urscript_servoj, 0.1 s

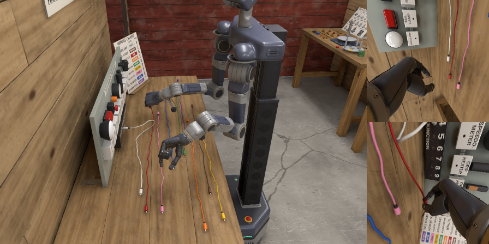R joints 8 9 -39 95 -44 -69 -2, 516 -177 895, 26 -72 -64, 94 34 0, 2, tips 15 35 124, 16 59 125, 6 45 64, -10 42 57, -22 42 52. L joints 55 6 -7 114 27 -66 -89, 420 491 973, 33 69 -65, -90 43 0, 13, tips 15 -27 124, 15 -66 125, 6 -44 74, -10 -40 66, -21 -39 60. Torso joints 635. Base. Camera 408 1407 1733, -5 -85 -52, -100 6 0
servoj([0.1466, 0.1638, -0.6768, 1.6549, -0.7765, -1.2121, -0.0369]) # right
rq_move(248) # right
set_thumb([0.015, 0.035, 0.124]) # right
set_index([0.016, 0.059, 0.125]) # right
set_middle([0.006, 0.045, 0.064]) # right
set_ring([-0.010, 0.042, 0.057]) # right
set_little([-0.022, 0.042, 0.052]) # right
servoj([0.9591, 0.0962, -0.1178, 1.9861, 0.4678, -1.1474, -1.5584]) # left
rq_move(221) # left
set_thumb([0.015, -0.027, 0.124]) # left
set_index([0.015, -0.066, 0.125]) # left
set_middle([0.006, -0.044, 0.074]) # left
set_ring([-0.010, -0.040, 0.066]) # left
set_little([-0.021, -0.039, 0.060]) # left
set_torso([0.635])
set_base([0.000, 0.000, 0.0000])

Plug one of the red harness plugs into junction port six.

servoj([0.1878, 0.1259, -0.6687, 1.7311, -0.6769, -1.0991, -0.2243]) # right
rq_move(255) # right
set_thumb([0.016, 0.042, 0.122]) # right
set_index([0.017, 0.051, 0.123]) # right
set_ring([-0.011, 0.042, 0.057]) # right
set_little([-0.021, 0.042, 0.052]) # right
servoj([0.9584, 0.0970, -0.1184, 1.9847, 0.4667, -1.1468, -1.5575]) # left
rq_move(222) # left
set_index([0.014, -0.066, 0.125]) # left
set_middle([0.006, -0.043, 0.075]) # left
set_ring([-0.010, -0.041, 0.066]) # left
set_base([0.000, 0.000, -0.0001])
